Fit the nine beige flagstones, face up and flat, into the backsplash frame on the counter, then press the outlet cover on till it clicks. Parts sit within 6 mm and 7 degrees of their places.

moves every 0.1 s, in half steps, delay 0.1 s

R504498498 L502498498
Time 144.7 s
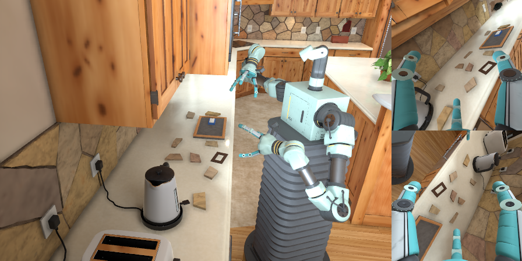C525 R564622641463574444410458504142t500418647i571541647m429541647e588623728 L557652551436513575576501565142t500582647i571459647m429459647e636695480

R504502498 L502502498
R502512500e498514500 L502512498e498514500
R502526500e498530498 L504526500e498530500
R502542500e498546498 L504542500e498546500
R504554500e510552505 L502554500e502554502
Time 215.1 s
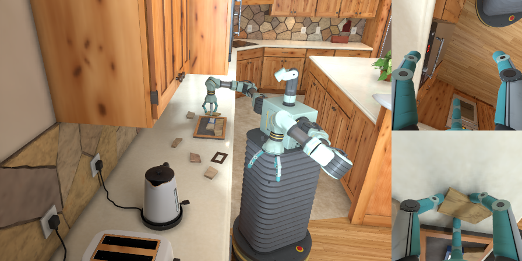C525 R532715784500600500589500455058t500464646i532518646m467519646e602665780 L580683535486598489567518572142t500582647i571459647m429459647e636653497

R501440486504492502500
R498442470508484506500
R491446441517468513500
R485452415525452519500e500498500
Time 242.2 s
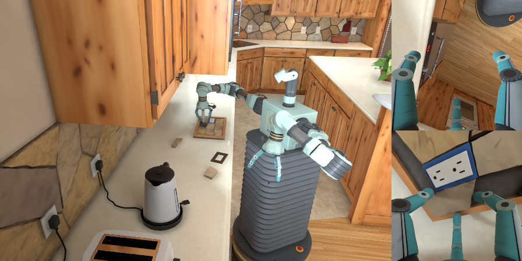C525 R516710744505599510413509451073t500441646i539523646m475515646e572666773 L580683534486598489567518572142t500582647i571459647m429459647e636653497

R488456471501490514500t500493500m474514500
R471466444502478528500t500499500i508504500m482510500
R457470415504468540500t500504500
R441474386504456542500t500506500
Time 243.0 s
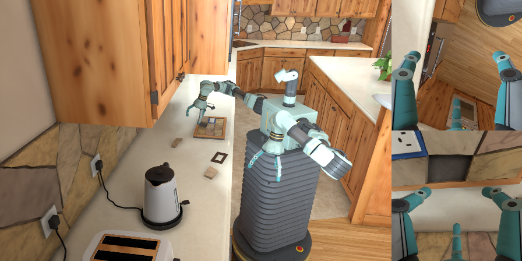C525 R497699711469595507441487420107t500438646i553531646m447531647e555658763 L580683534486598489567518572142t500582647i571459647m429459647e636654497

R420498359502450502500e397468408
R420504359504450498500e398472396
R418508363504450494500
R425514373504454494500
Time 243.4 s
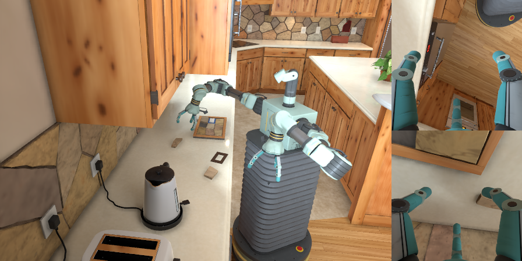C525 R482700686469595500468490406107t500438646i553531646m447531647e537652746 L580683534486598489567518572142t500582647i571459647m429459647e636654497

R434518388504458496500
R453524417502470498500
R469524444502480500500
R486516473500490502500
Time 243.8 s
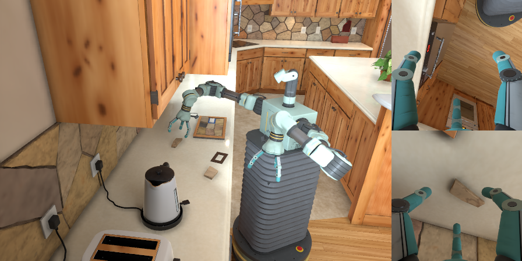C525 R472704670471596496488493401107t500438646i553531646m447531647e527652731 L580683534486598489567518572142t500582647i571459647m429459647e636654497

hold
hold
hold
hold
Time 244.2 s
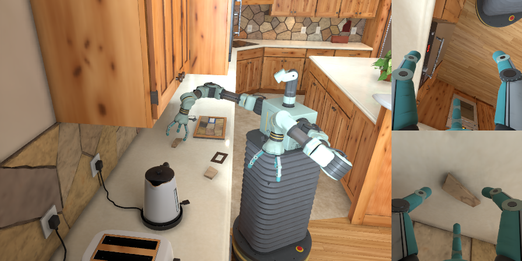C525 R471706668471595495490492401107t500438646i553531646m447531647e527653730 L581683534486598489567518572142t500582647i571459647m429459647e636654497

hold
hold
R502498502
R502498504
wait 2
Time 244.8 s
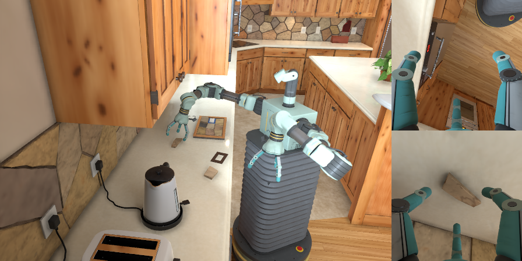C525 R471706669471595495490492401107t500438646i553531646m447531647e527653730 L581683534486598489567518572142t500582647i571459647m429459647e636654497

hold
R498514500506500474500t500504500i496497500m504498500
R496532500509498452500t500505500i495497500m504497500
R496546496509498448500t500505500m504497500
R498546496504498462500i495497500m504497500
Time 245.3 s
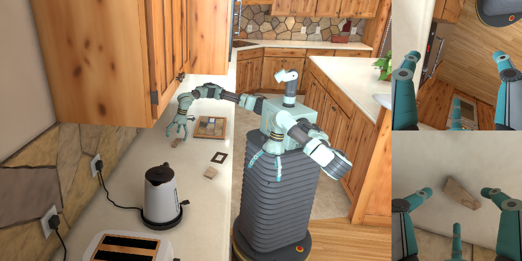C525 R471711669491600499490498401098t500443646i549528646m451528647e523653722 L581683534486598489567518572142t500582647i571459647m429459647e636654497

R502536498503500480500t500502500i495497500m505498500
R504520502t500502500i495497500m505498500
R504510502500500498500t500503500i495497500m505498500
Rt500503500i495497500m504497500
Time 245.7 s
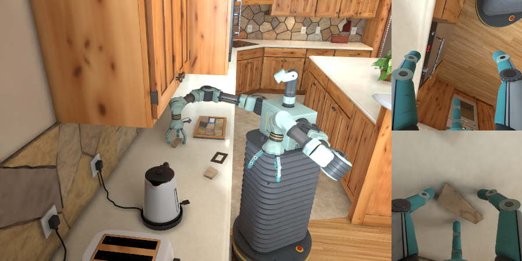C525 R471716668500600500490500401088t500445646i544525646m456526647e521655718 L581683534486598489567518572142t500582647i571459647m429459647e636654497

Rt500503500i496497500m504497500
Rt500504500i496497500m504497500
Rt500505500i496498500m504498500
Rt500505500i496498500m504498500
